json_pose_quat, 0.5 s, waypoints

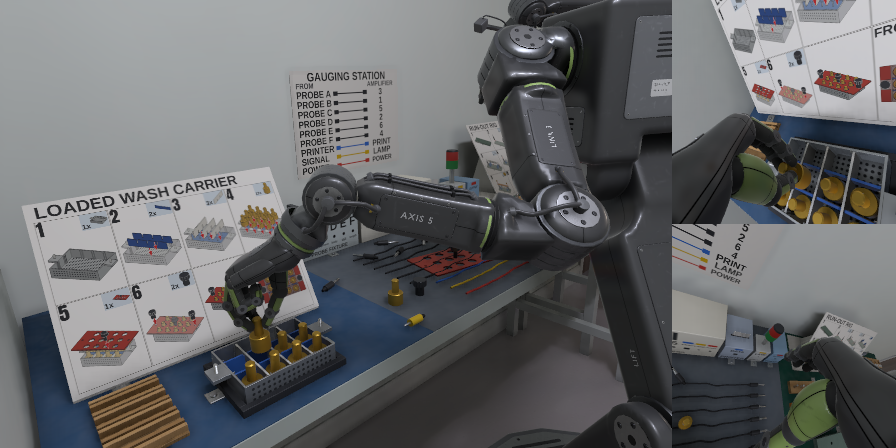R 423 51 363, 0 0 -100, 100 0 0, 96, tips 15 -12 123, 21 106 124, 4 106 125, -13 107 122, -28 104 102. L -99 675 91, 2 7 -100, -26 -96 -7, 4, tips 16 -39 123, 24 -56 125, 5 -59 125, -10 -43 56, -22 -42 51. Base. Camera -662 628 394, 95 -12 -29, -14 -99 -6
{"right": {"position": [0.423, 0.051, 0.363], "rotation": [0.000, 0.707, 0.707, -0.001], "gripper": 0.096, "thumb": [0.015, -0.012, 0.123], "index": [0.021, 0.106, 0.124], "middle": [0.004, 0.106, 0.125], "ring": [-0.013, 0.107, 0.122], "little": [-0.028, 0.104, 0.102]}, "left": {"position": [-0.099, 0.675, 0.091], "rotation": [0.035, -0.991, 0.130, -0.007], "gripper": 0.004, "thumb": [0.016, -0.039, 0.123], "index": [0.024, -0.056, 0.125], "middle": [0.005, -0.059, 0.125], "ring": [-0.010, -0.043, 0.056], "little": [-0.022, -0.042, 0.051]}, "base": [0.000, 0.000, 0.000]}

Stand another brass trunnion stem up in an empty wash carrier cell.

{"right": {"position": [0.422, 0.051, 0.363]}, "left": {"position": [-0.097, 0.673, 0.065], "rotation": [0.032, -0.991, 0.128, -0.007], "gripper": 0.000, "thumb": [0.014, -0.052, 0.119], "index": [0.023, -0.052, 0.123], "middle": [0.005, -0.050, 0.120], "little": [-0.021, -0.041, 0.051]}}
